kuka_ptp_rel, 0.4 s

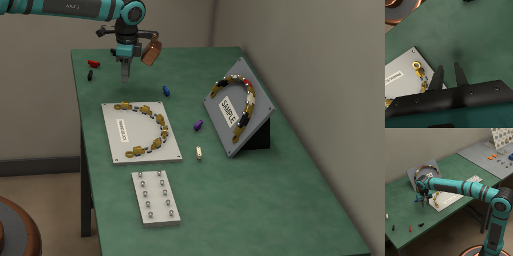R joints -37 -3 108 0 76 37, 507 329 70, 0 -1 -100, 0 100 -1, 26. Camera 738 -1435 1027, 0 84 -54, 99 6 9

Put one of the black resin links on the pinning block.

PTP_REL {A1 -8.28, A2 4.66, A3 -5.06, A4 0.27, A5 0.62, A6 15.92}
